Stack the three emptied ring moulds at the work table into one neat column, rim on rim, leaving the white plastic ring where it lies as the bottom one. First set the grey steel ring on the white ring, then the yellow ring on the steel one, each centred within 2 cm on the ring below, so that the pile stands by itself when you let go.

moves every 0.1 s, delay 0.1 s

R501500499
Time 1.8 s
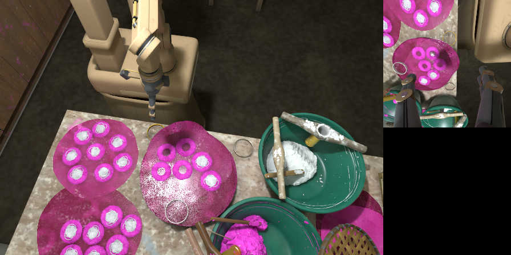C566 R471665348500600500517500598106t500437622i510562623m490562623e469613401

R507503499500497500500t500506500i500494500m500494500
R515508499501492500500t500512500i500489500m500489500
R522512498502483500500t500511500i500489500m500489500
R526515498503472500500t500509499i500490499m500490499
R528516498503466500500t500507499i500490499m500490499
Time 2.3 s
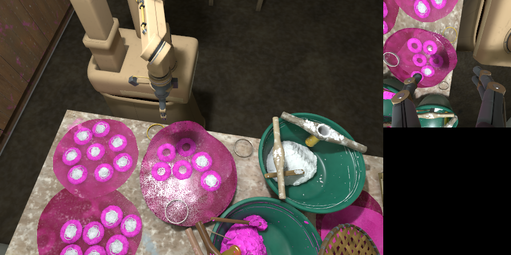C566 R478669348500600502497498600088t500448623i510551624m490551624e470614399

R529516498503465500500t500506500i500489500m500489500
R529516498503464501500t500506500i500488500m500488500
R528516498503464501500t500506500i500488500m500488500
R528515498503464501500t500507500i500488500m500488500
R528515498503464502500t500508500i500488500m500488500
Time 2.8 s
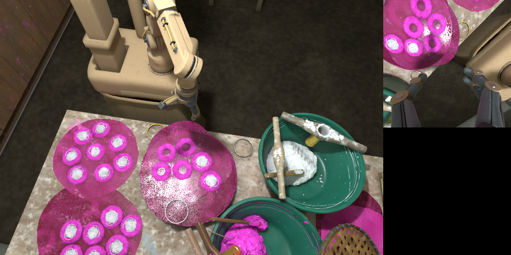C566 R493678347494600507435491575062t500458622i510534623m490534623e476617393

R529516498502465502500t500509500i500488500m500488500
R529516498501465502500t500509500i500488500m500488500
R528515499501464502500t500509500i500489500m500489500
R528515498501464503500t500512500i500495500m500495500
R528516498500464503500t500512500i500496500m500496500
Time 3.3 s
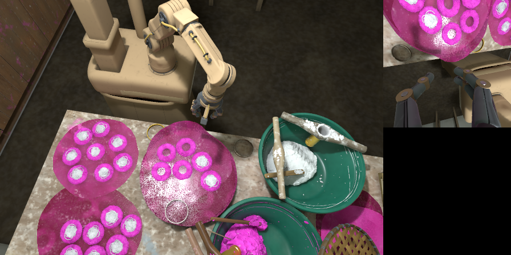C566 R508686346484599503403484516032t500471622i510517623m490517623e486622388

R528516498500464502500t500512500
R528515499499464502500t500503499i500495499m500495499
R528515499499464502500t500510496i500489497m500489497
R527516499498464502500t500502500i500499500m500499500
R527516498498464502500t500509497i500496498m500496498
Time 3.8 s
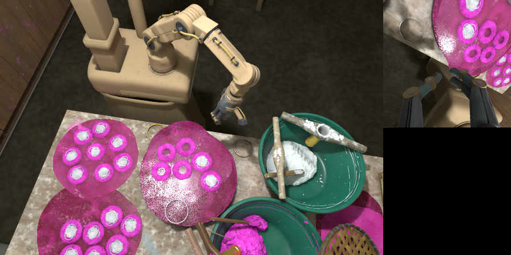C566 R524695346480597489416477451010t500485620i510510622m490510622e497628387

R527516498498464502500t500499501i500505501m500505501
R526518498497464501500t500498501
R523521499497464500500
R520523499497464500500i500502501m500502501
R517525498497464500500
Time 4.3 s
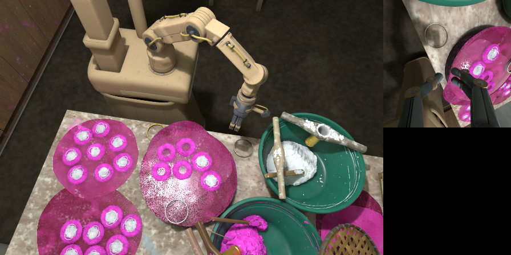C566 R538706345489596473467471410014t500485622i510514623m490514623e503632389

R514527498496464499500
R510529499496464499500
R506530499497464499500
R503531499497466498500
R501533499498468498500
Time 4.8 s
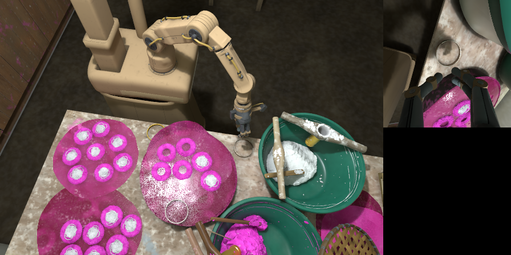C566 R544722344511594467531465412015t500485622i510514623m490514623e505635388

R499529499498477498500
R499522499499490499500
R500514500
R500507500
R500503499
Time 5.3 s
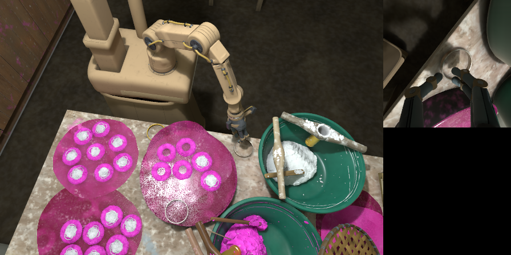C566 R544734345521593469554463424015t500485622i510514623m490514623e506640384

hold
hold
R500501500
R499507500
R498512501
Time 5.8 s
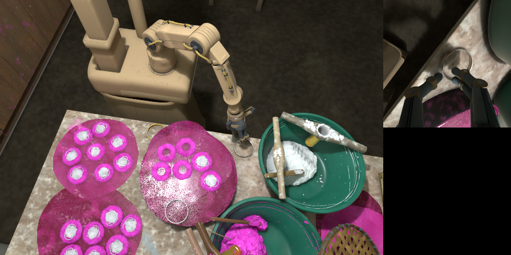C566 R544735344521593469553463424015t500485622i510514623m490514623e506641383

R499512500
R500510500
R500506500
hold
Rt500499501
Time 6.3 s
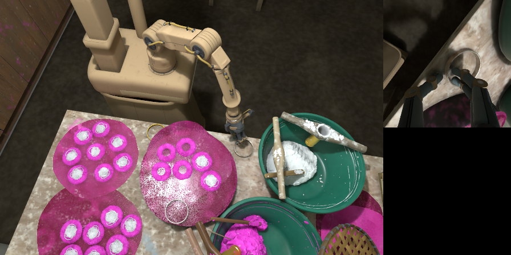C566 R544740345521593469553463424014t500486621i510514623m490514623e508644382

hold
Rt500500501i500497500m500497500
R500502499t500503501i500495500m500495500
R500504498t500504501i500495500m500495500
R501505498t500504501i500495500m500495500
R501504498t500503501i500495500m500494500
Rt500498501i500499499m500498499
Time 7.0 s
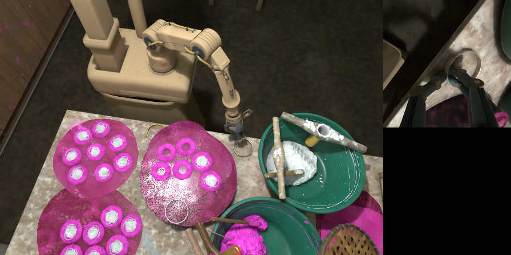C566 R543741345521593469553463424002t500493621i510509624m490510624e508645382

Rt500506497i500492496m500491496
R501497498t500514492i500485492m500484492
R501489498t500520487i500480489m500481489
R501478499i500481490m500483490
R500469499t500520488m500483491
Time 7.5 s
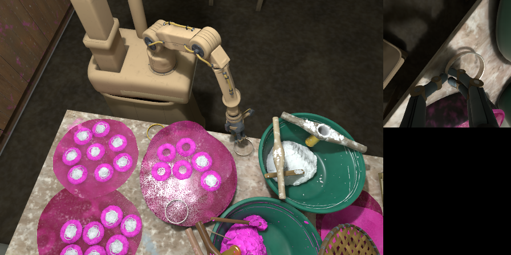C566 R543737345521593469553463424000t500494620i510508622m490507622e507643382

R498460497500501499500
R493457493500504499500
R481466480499507500500
R469478467499509500500
R463490460499510500500
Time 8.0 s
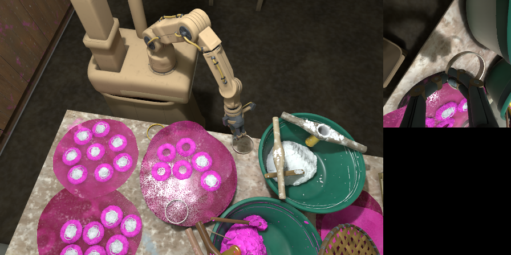C566 R537718338520592467547461421000t500495620i510508622m490507622e499631386

R461497458499510500500
R460500458499510500500
R459501458498510500500
R459501457498511501500
R459500457498511501500
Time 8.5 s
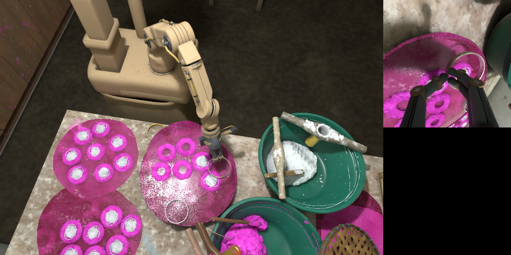C566 R515716316515592463531460414000t500495620i510508622m490507622e489632377

R459500458498510501500
R459501458498510501500
R461501459498510500500
R464501463498509500500
R470503469498507501500
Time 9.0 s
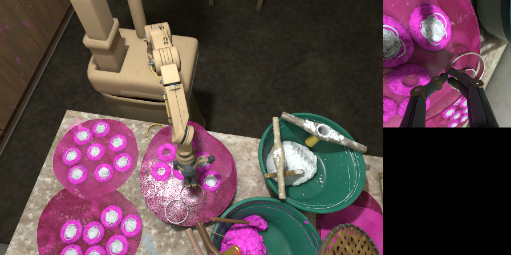C566 R493716293508591459515459410000t500495620i510508622m490507622e479643366

R476505474498505501500
R483505481
R490505488
R495503494
R498501497
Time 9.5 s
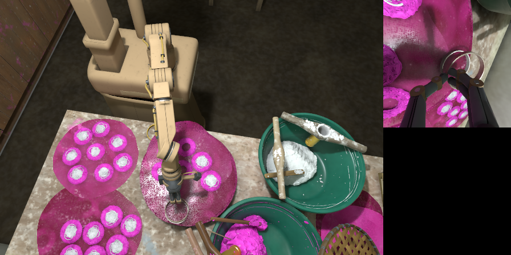C566 R483718283505591458510457410000t500495620i510508622m490507622e474657359

hold
hold
hold
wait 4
R501504502502500501500
R501507503503500501500
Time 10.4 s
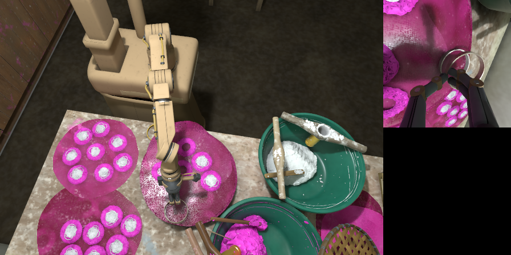C566 R482719283505591458510457410000t500495620i510508622m490507622e474659359

R501508502503500500500
R501507502
R501505501
R501502500
hold
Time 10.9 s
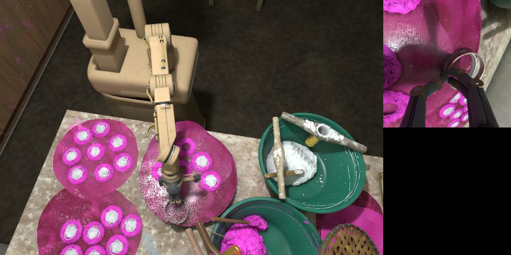C566 R482722284505592461510461409000t500495620i510508622m490507622e474664358

hold
Rt500517490i500483492m500485493
Rt500512494i500488494m500489495
Rt500508497i500491497m500492497
Rt500503499i500495498m500497498
Rt500502499i500496498m500498499
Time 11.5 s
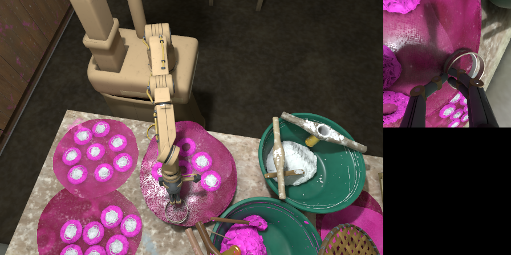C566 R482722284505592461510461409000t500494621i510508623m490507623e474664358

Rt500502500i500497499
Rt500501500i500498500m500499500
Rt500501500i500499500
Rt500500499i500500499m500500499
Rt500499499i500501499m500501499
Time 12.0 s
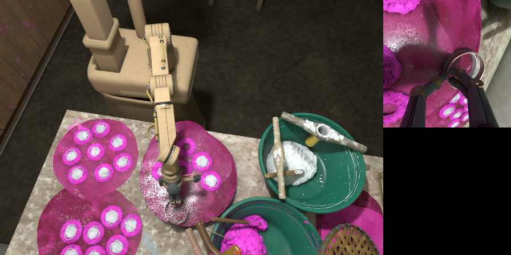C566 R482722284505592461510461409002t500492622i510509624m490509623e474664358

Rt500498500i500502500m500502500
Rt500497500i500502500m500503500
Rt500496500i500503500m500504500
Ri500503500
Rt500497501
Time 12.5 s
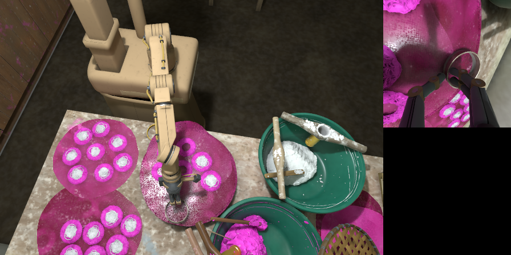C566 R482722284505592461510461409008t500489621i510511623m490512623e474664358

hold
Rt500498501i500501500
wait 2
R500492502t500498500i500502500m500502500
R498483506501501500500
R492481518503505501500t500498500
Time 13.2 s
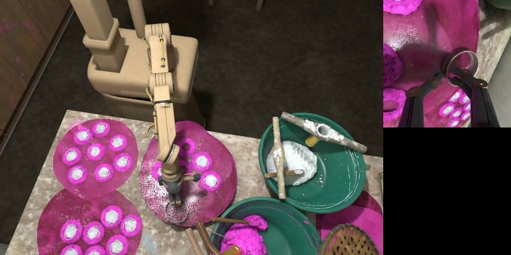C566 R482720284505592461510461408015t500485622i510515623m490514623e474662359

R486483531506509501500
R481488540510516500500
R478495544514522499500
R477499545516524498500
R476499545516524497500
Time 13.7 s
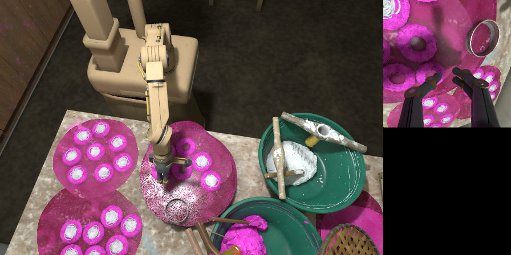C566 R472714304497597477483476404018t500483622i510516623m490516623e472640366

R475499545515524496500
R476499545515524495500
R476499545515524493500
R475500545514524492500
R475501545513524491500
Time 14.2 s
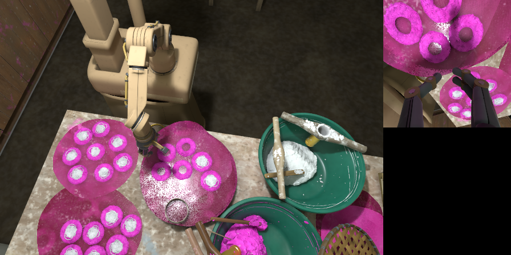C566 R459713329505600503441505420018t500483622i510516623m490516623e463631373

R476504544512524490500
R479517538511524489500
R484531530510524489500
R491539516508521490500
R497541503506517491500
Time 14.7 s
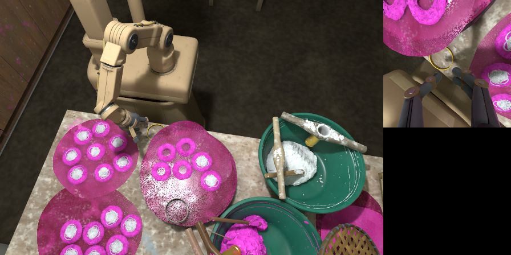C566 R448723349530594514416533457018t500483622i510516623m490516623e450631376

R500534498503510495500
R501524498
R501512499
hold
hold
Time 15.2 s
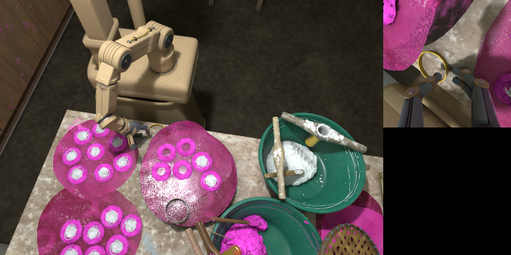C566 R448736349538591514414541469018t500483622i510516623m490516623e443643371

R501499499500500500500
hold
R501500500t500493500i500492497m500492497
hold
Rt500492500i500492497m500492497
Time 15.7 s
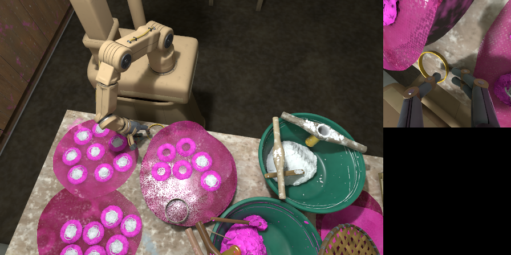C566 R448736349538591514414541469018t500480622i510512622m490512621e443643371

Rt500492500i500492497m500492497
Rt500493500i500492496m500492496
Ri500493496m500493496
Rt500498500i500493496m500493497
Ri500494497m500494498
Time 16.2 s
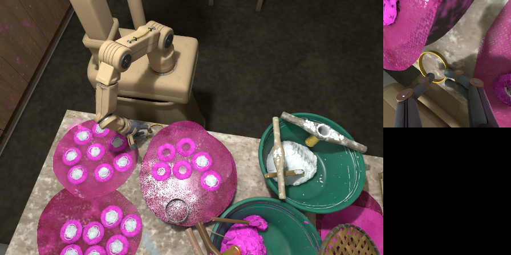C566 R448736349538591514414541468016t500470622i510501617m490501616e443643371

hold
Rm500497499
hold
hold
R500508501
R499516503
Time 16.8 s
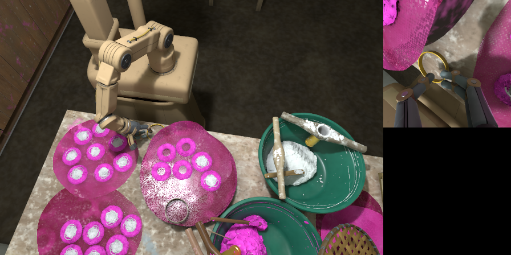C566 R448736349538591514414541468011t500470622i510496614m490495615e443643371

R499516502
R500513501
R501507501
R501502500
hold
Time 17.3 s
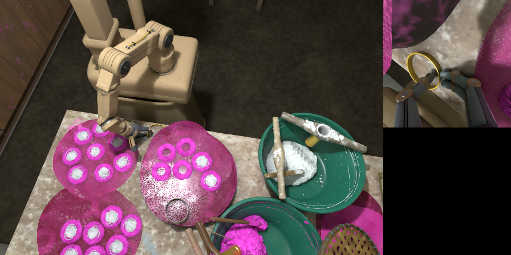C566 R447743350538591514414541469011t500470622i510496614m490495614e441648369

hold
Rt500508500
Rt500505501
Rt500506501
Rt500507500
Rt500508500
Rt500508499
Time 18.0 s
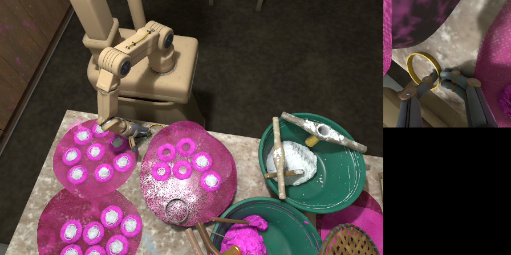C566 R447743350538591514414541468003t500478623i510496614m490495614e441648369

Rt500508499
Rt500508499
Rt500508498m500500499
R501500500t500509498i500498500
Ri500496499m500499498
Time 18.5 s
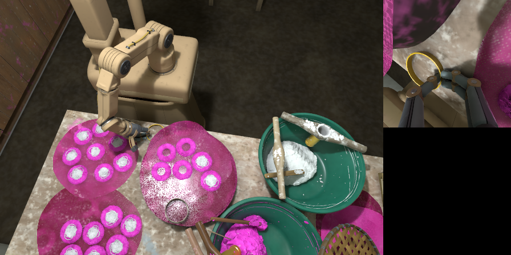C566 R447743350538591514414541469000t500485623i510497615m490496615e441648369

Ri500495498m500498498
Rt500508497i500494497m500496497
hold
R501500500
R499495502
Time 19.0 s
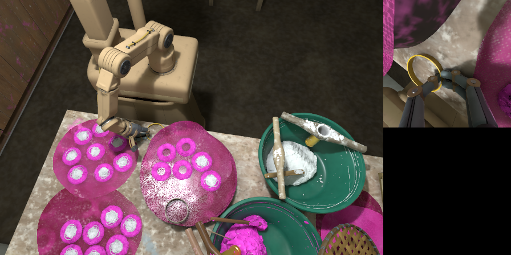C566 R447743350538591514414541469000t500486623i510496615m490497614e441648369

R497488505
R494480509
R492473511500501500500
R494465508500505500500
R498459502501511500500
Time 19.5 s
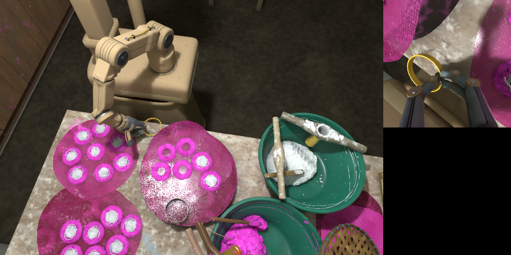C566 R444734353538592513414540469000t500486623i510496615m490497614e441640374

R504461493501518500500
R510468484501523500500
R516480475501526500500
R520491468500527499500
R521497465500527499500
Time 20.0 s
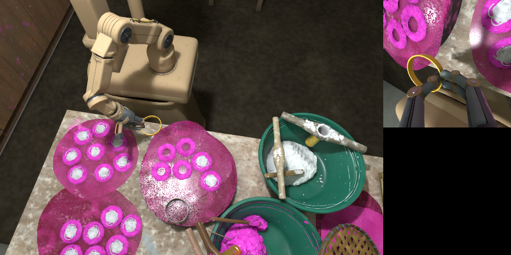C566 R447716347539592499408539502000t500486623i510496615m490497614e446628381

R521499464500527500500
R521500464500526500500
R521500464499526500500
R521500464499527500500
R521500464499527500500
